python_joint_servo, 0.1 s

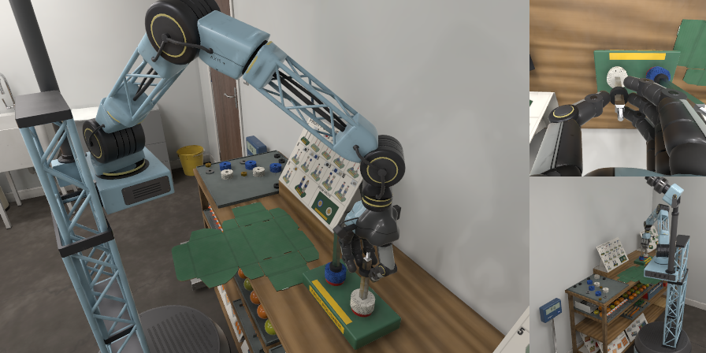R joints 74 48 19 83 -16 52 -129, 431 -677 185, 2 3 -100, 21 98 3, 29, tips 0 -25 175, 30 18 177, 0 27 178, -30 18 177. Torso joints 631. Base. Camera -86 -1053 740, 48 75 -45, 83 -56 -5
arm.servo_j([1.294, 0.842, 0.337, 1.446, -0.276, 0.914, -2.247])
arm.gripper.move(0.029)
arm.move_thumb(0.000, -0.025, 0.175)
arm.move_index(0.030, 0.018, 0.177)
arm.move_middle(0.000, 0.027, 0.178)
arm.move_ring(-0.030, 0.018, 0.177)
torso.move(0.631)
base.move(0.000, 0.000, 0.000)

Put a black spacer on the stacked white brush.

arm.servo_j([1.382, 0.851, 0.402, 1.525, -0.240, 0.763, -2.331])
arm.gripper.move(0.013)
arm.move_thumb(0.000, -0.018, 0.174)
arm.move_index(0.030, 0.019, 0.177)
arm.move_middle(0.000, 0.015, 0.175)
